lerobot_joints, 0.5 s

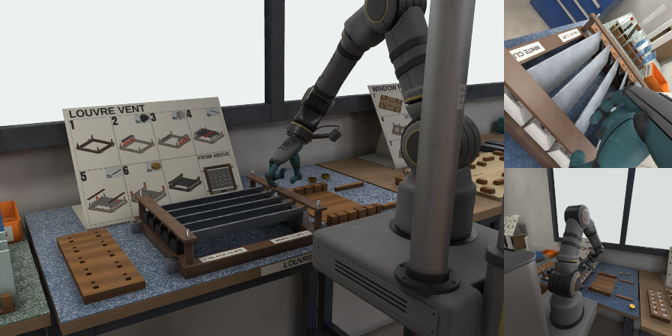R joints -6 19 -9 117 49 55 -127, 414 86 86, 6 -4 -100, -2 100 -4, 23, tips 13 15 90, 13 64 92, 5 37 62. Torso joints 521. Base. Camera -467 687 421, 83 -49 -26, -51 -86 -1
{"j1.pos": -5.6, "j2.pos": 19.3, "j3.pos": -8.5, "j4.pos": 116.9, "j5.pos": 48.5, "j6.pos": 54.9, "j7.pos": -127.2, "grip.pos": 29, "thumb_x.pos": 13.0, "thumb_y.pos": 14.8, "thumb_z.pos": 90.4, "index_x.pos": 13.3, "index_y.pos": 64.1, "index_z.pos": 91.9, "middle_x.pos": 5.2, "middle_y.pos": 36.8, "middle_z.pos": 62.0, "t1.pos": 521.3, "forward.pos": 0.0, "left.pos": 0.0, "turn_left.pos": 0.0}

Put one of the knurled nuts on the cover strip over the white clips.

{"j1.pos": -6.0, "j2.pos": 16.6, "j3.pos": -8.9, "j4.pos": 116.1, "j5.pos": 46.4, "j6.pos": 57.2, "j7.pos": -124.1, "grip.pos": 28, "thumb_x.pos": 13.0, "thumb_y.pos": 14.9, "thumb_z.pos": 90.3, "index_x.pos": 13.6, "index_y.pos": 64.5, "index_z.pos": 91.8, "middle_x.pos": 5.2, "middle_y.pos": 36.6, "middle_z.pos": 62.0, "t1.pos": 521.3, "forward.pos": 0.0, "left.pos": -0.1, "turn_left.pos": 0.0}
